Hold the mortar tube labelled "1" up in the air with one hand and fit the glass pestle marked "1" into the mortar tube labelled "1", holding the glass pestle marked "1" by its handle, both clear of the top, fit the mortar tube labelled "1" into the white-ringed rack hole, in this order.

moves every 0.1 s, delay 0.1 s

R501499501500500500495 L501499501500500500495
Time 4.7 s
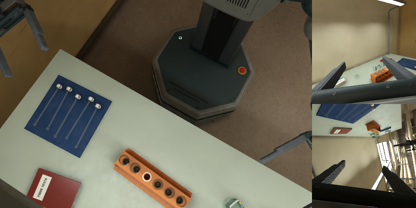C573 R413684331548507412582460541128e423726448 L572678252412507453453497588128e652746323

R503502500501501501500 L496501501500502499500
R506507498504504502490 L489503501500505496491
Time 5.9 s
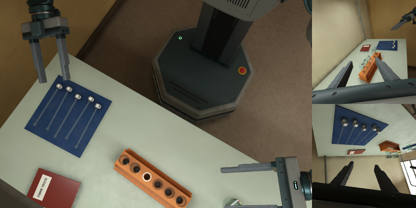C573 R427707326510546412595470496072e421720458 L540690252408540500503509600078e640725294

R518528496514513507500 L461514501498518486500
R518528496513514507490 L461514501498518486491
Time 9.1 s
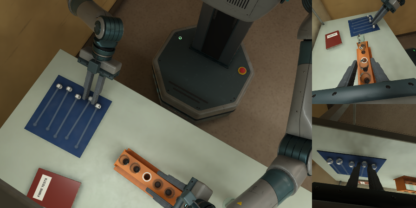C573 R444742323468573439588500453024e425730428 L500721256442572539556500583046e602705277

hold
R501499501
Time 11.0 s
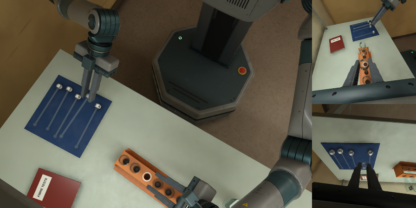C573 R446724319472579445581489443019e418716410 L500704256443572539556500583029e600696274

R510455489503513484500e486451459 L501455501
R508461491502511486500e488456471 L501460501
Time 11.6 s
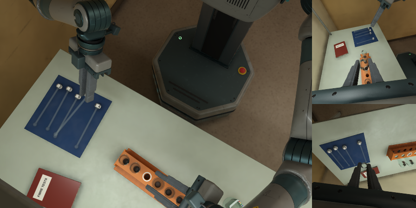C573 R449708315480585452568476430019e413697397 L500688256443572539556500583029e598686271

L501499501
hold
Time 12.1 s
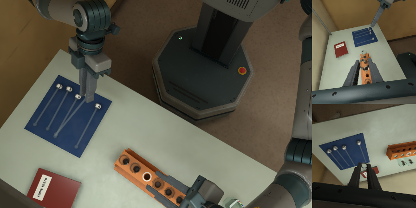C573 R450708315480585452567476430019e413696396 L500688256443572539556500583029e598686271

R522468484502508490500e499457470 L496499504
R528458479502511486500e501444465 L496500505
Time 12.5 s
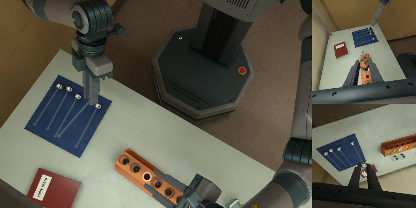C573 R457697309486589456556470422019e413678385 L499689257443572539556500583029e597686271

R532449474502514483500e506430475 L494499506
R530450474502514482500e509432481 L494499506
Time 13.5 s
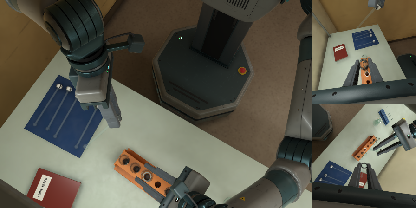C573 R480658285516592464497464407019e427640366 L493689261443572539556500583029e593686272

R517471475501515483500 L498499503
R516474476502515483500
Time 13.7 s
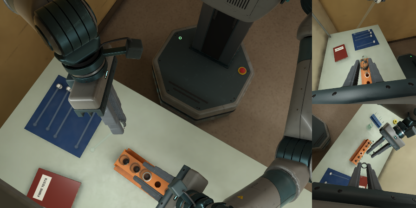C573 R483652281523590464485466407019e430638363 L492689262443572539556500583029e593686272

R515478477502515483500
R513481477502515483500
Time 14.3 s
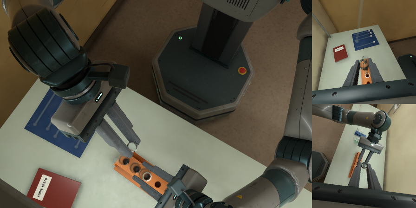C573 R491643268539583460452481414019e436638357 L492689262443572539556500583029e593686272

R509494482501515483500
R509496483502514483500
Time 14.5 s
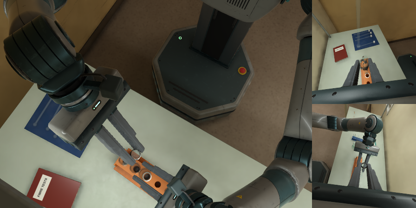C573 R492642265544579457442488419019e436639357 L492689262443572539556500583029e593686272

R508497486502512485500
R506498489501509489500
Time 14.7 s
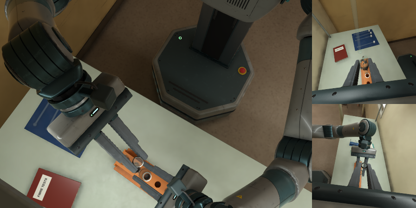C573 R494641262548575454435496424019e436642356 L492689262443572539556500583029e593686272

R503497494500506493500
hold
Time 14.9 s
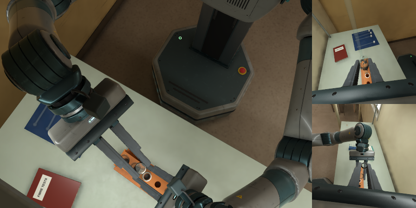C573 R495641260550572452431501428019e436643356 L492689262443572539556500583029e593686272

hold
hold
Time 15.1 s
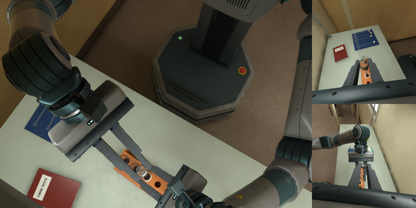C573 R495641259551571452430502429019e436643356 L492689262443572539556500583029e593686272

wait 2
R501499502
R501499503
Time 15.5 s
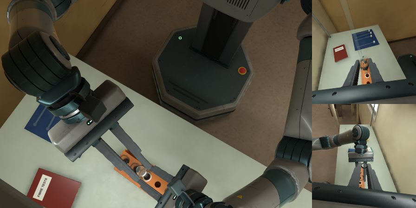C573 R495641259551571452430502429019e436643356 L492689262443572539556500583029e593686272

hold
hold
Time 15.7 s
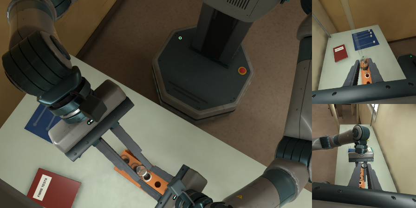C573 R495641259551571451430502429019e436643356 L492689262443572539556500583029e593686272

hold
R500503502
R500508502
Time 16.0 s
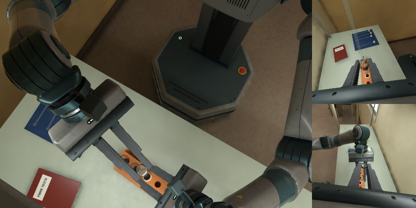C573 R495641259551571452430502429019e436643356 L492689262443572539556500583029e593686272

R500515502
R500520502
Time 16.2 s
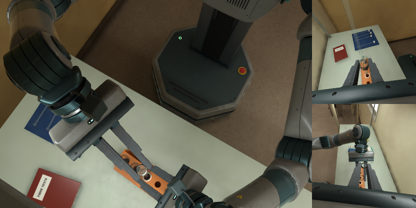C573 R495643260551571452430502429019e435645356 L492689262442572539556500583029e593686272

R500523502
R500524502
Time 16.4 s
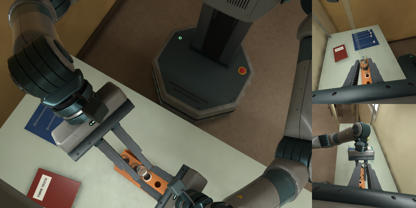C573 R495647260551571451430502429019e434648357 L492689262443572539556500583029e593686272

R500522502
R501520501
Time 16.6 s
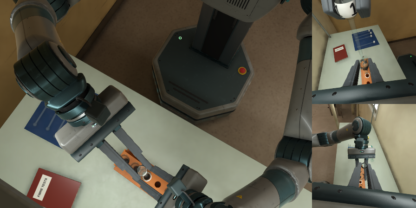C573 R495651260551571451430502429019e433651358 L492689262443572539556500583029e593686272

R501519501
R501519501
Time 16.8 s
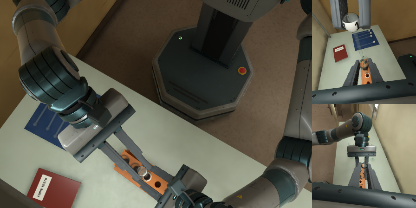C573 R495655260551571451430502429019e432653358 L492689262443572539556500583029e593686272

R500522502
R500524502
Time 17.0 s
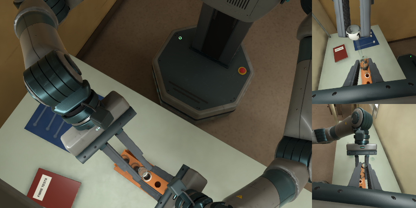C573 R495658260550571451430501429019e431656358 L492689262443572539556500583029e593686272

R500527502
R500527501
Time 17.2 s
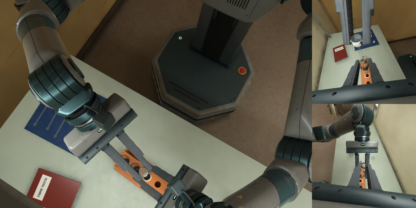C573 R495663260551571451429502429019e430659359 L492689262443572539556500583029e593686272

R501524501
R501521501
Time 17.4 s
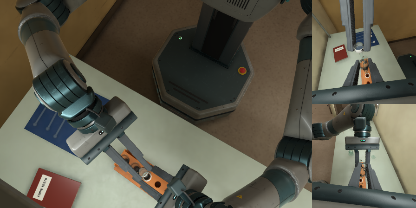C573 R495668260551571451430502429019e430662360 L492689262443572539556500583029e593686272

R501516502
R501512502
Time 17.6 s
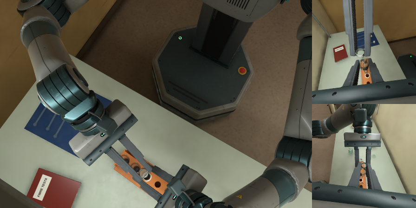C573 R495672260551571451430502429019e429664360 L492689262443572539556500583029e593686272

R500507502
R500505501
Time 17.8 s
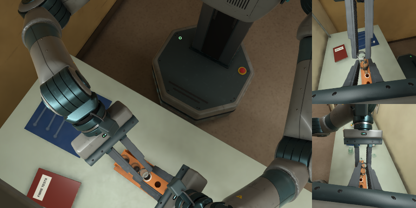C573 R495674260551571451430501429019e429665361 L492689262443572539556500583029e593686272

hold
hold
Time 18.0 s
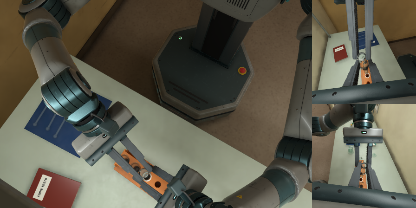C573 R495675260551571451430502429019e429666361 L492689262443572539556500583029e593686272

hold
hold
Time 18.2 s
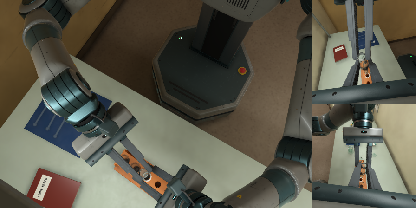C573 R495675260551571451430502429019e429666361 L492689262443572539556500583029e593686272

R501501502
R500503502
R500505502
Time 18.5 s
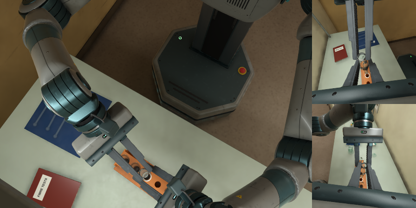C573 R495675260551571451430502429019e429666361 L492690262443572539556500583029e593687272

R500499501 L500499501
R501498501
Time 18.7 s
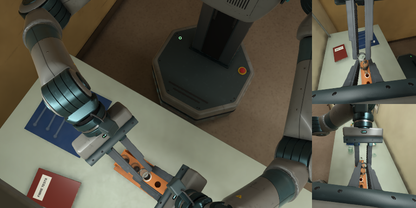C573 R495675260551571451430502429019e429667361 L492690262443572539556500583029e593687272

hold
hold
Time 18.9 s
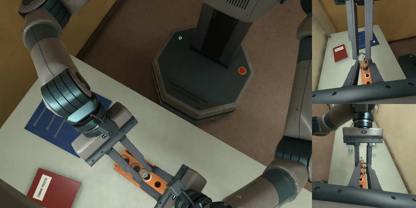C573 R495675260551571451430502429019e429666361 L492690262443572539556500583029e592687272

hold
hold
R500499502500500500525
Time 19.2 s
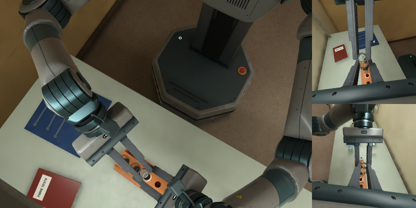C573 R495675260551571451430501429019e429666361 L492690262443572539556500583029e593687272

hold
hold
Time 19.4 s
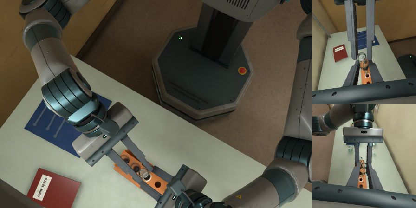C573 R495675260551571451430501429044e429666361 L492690262443572539556500583029e593687272

R501499501
hold
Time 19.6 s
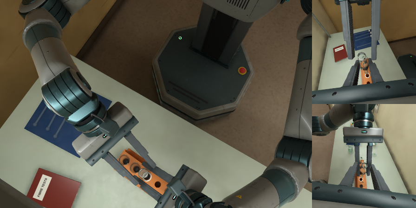C573 R495675260551571451430501429044e429666361 L492690262442572539556500583029e593687272

R498498504 L501501502
R492498509 L501505502
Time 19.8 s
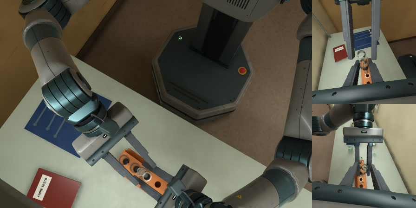C573 R495675260551571451430502429044e429666361 L492690262443572539556500583029e593687272

R484497517 L501513502
R477496524 L500522501
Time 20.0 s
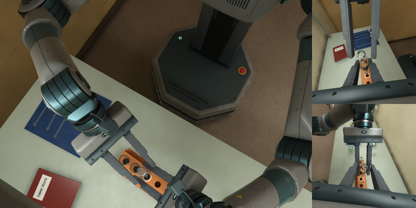C573 R493675261550571451429502429044e427666363 L492691262442572539556500583029e593688272

R472496529 L500530501
R471495531 L500534501
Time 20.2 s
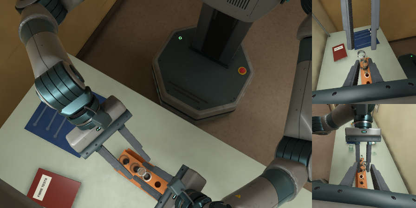C573 R489674265550571451429501429044e423667368 L492695262443572539556500583029e594691273

R471495532 L500531501
R471495531 L501526501
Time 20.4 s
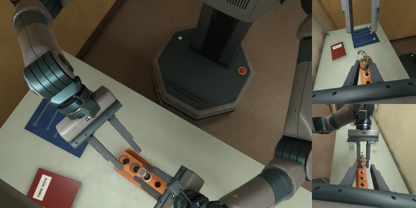C573 R484674271550571451429501429044e419667373 L492701262443572539556500583029e595694274

R474496528 L501520501
R479497523 L501517501
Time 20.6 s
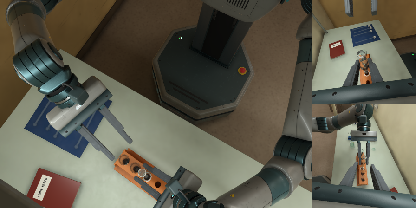C573 R478673276550571451429501429044e416668378 L492706262443572539556500583029e596697275

R487498516 L501516501
L501517501
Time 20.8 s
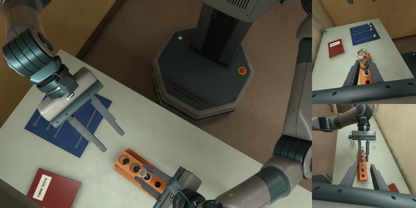C573 R475672280551571451429501429044e414668381 L492709262443572539556500583029e597698275

L501518501
R501499501 L501518501
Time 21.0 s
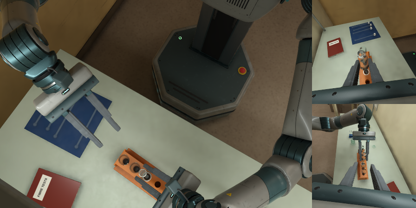C573 R473672281551571451429501429044e414668382 L492712262443572539556500583029e597700276

L501518501
L501516501
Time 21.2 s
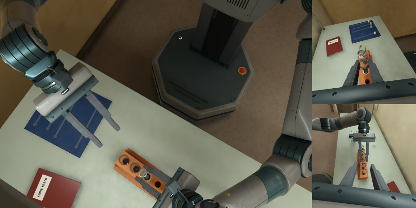C573 R473673281551571451430502429044e414668382 L492716262443572539556500583029e598702276

L501511501
L501508501
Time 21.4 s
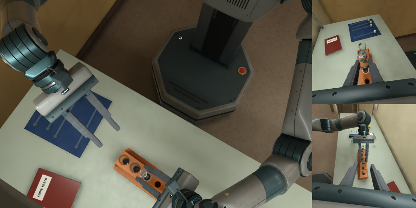C573 R473672281551571451430502429044e414668382 L492719262443572539556500583029e598703277

L501505501
hold
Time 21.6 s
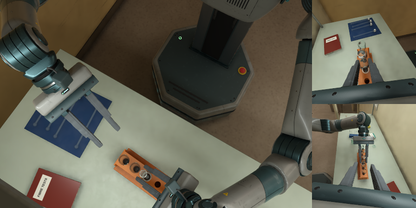C573 R473672281551571451430502429044e414668382 L492720262443572539556500583029e598704277

hold
hold
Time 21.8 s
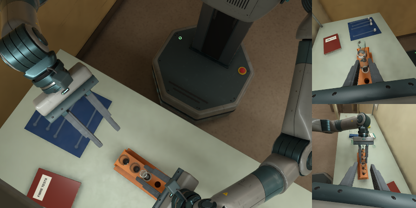C573 R473672281551571451430502429044e414668382 L492721262443572539556500583029e598704277

L500500501
L500501501
L501503501
L501499501
hold
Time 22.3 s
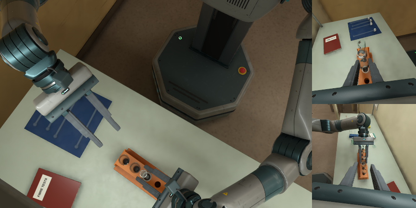C573 R474672281551571451430501429044e414668382 L492721262442572539556500583029e598704277

hold
hold
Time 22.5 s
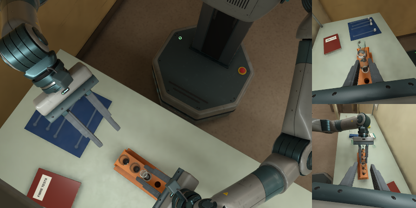C573 R473673281551571451430502429044e414668382 L492721262442572539556500583029e598704277

hold
hold
L500499501500500500519
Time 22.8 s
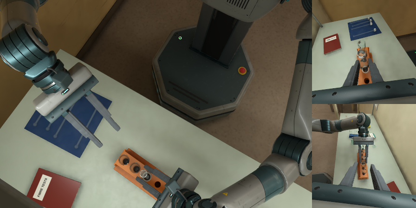C573 R473672281551571451430502429044e414668382 L492721262442572539556500583029e598704277

hold
hold
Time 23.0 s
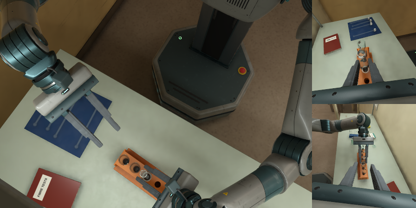C573 R473672281551571451430502429044e414668382 L492721262443572539556500583048e598704277

hold
L502497500
L506491497
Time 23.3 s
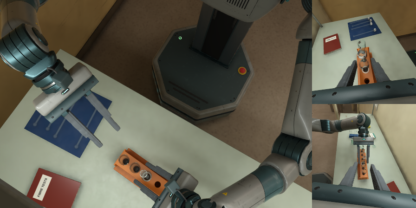C573 R473672281551571451430502429044e414668382 L492721262443572539556500583048e598704277

L511482493
L518469489
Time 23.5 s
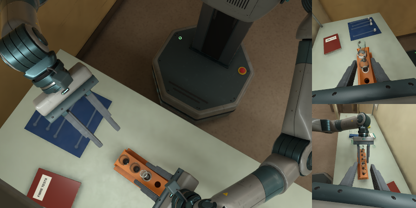C573 R473672281551571451430502429044e414668382 L493719261443572539556500583048e599702276

L524459485
L528453482
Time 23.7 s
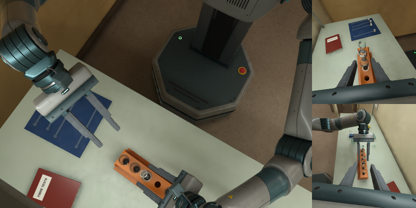C573 R473672281551571451430502429044e414668382 L496714259442572539556500583048e601699275

L528453482
L524459485
